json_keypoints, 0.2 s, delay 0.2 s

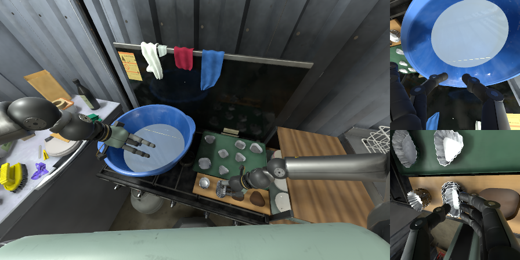R 329 -172 754, 11 39 -92, -27 -88 -40, 17, tips 0 -17 145, 23 16 147, 0 17 147, -23 16 147. L 475 252 1005, 42 -28 -87, 57 82 1, 27, tips 0 23 145, 23 -102 129, 0 -21 146, -23 -103 129. Base. Head -2 50. Camera 130 -2 1479, 64 -2 -77, -3 -100 0
{"right": {"points": [315.7, -218.7, 863.7, 334.2, -156.3, 761.3, 324.5, -188.3, 746.6], "thumb": [0.0, -17.3, 145.0], "index": [23.0, 16.4, 146.6], "middle": [0.0, 17.0, 146.5], "ring": [-23.0, 16.4, 146.7]}, "left": {"points": [424.8, 285.9, 1109.2, 487.9, 271.6, 1005.5, 461.3, 233.3, 1005.1], "thumb": [0.0, 22.9, 145.0], "index": [23.0, -102.4, 129.1], "middle": [0.0, -21.4, 146.4], "ring": [-23.0, -102.7, 129.1]}, "base": [0.0, 0.0, 0.000], "head": [-0.033, 0.874]}

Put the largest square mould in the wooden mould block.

{"right": {"points": [353.1, -217.1, 896.0, 368.5, -146.7, 796.4, 357.8, -194.6, 775.2], "thumb": [0.0, -27.0, 145.0], "index": [23.0, 24.9, 147.0], "middle": [0.0, 25.4, 146.9], "ring": [-23.0, 25.5, 147.0]}, "left": {"points": [424.8, 285.6, 1109.4, 487.9, 271.5, 1005.7, 461.2, 233.0, 1005.2], "index": [23.0, -102.7, 128.8], "middle": [0.0, -21.8, 146.3], "ring": [-23.0, -102.8, 129.3]}}
